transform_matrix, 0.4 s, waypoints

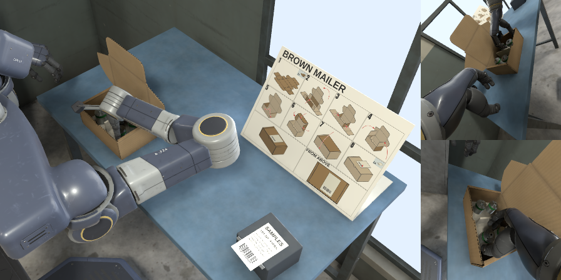R 356 125 869, -7 5 -100, 61 79 0, 50, tips 15 14 125, 24 79 125, 7 79 125, -10 40 65, -21 40 59. L 297 398 925, 25 -2 -97, -63 75 -18, 45, tips 15 -17 125, 24 -77 125, 6 -77 126, -10 -40 66, -21 -39 60. Base. Camera -82 -747 1864, 45 49 -75, 73 -68 0
right matrix: -0.792 0.607 -0.065 0.356 0.605 0.795 0.049 0.125 0.081 -0.001 -0.997 0.869; gripper: 0.050; thumb: 0.015 0.014 0.125; index: 0.024 0.079 0.125; middle: 0.007 0.079 0.125; ring: -0.010 0.040 0.065; little: -0.021 0.040 0.059
left matrix: -0.735 -0.632 0.245 0.297 -0.656 0.754 -0.022 0.398 -0.171 -0.177 -0.969 0.925; gripper: 0.045; thumb: 0.015 -0.017 0.125; index: 0.024 -0.077 0.125; middle: 0.006 -0.077 0.126; ring: -0.010 -0.040 0.066; little: -0.021 -0.039 0.060
base: 0.000 0.000 0.000

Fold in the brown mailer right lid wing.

right matrix: -0.792 0.607 -0.065 0.355 0.605 0.795 0.048 0.125 0.081 -0.001 -0.997 0.912; ring: -0.010 0.040 0.066; little: -0.021 0.039 0.059
left gripper: 0.046; little: -0.021 -0.039 0.059
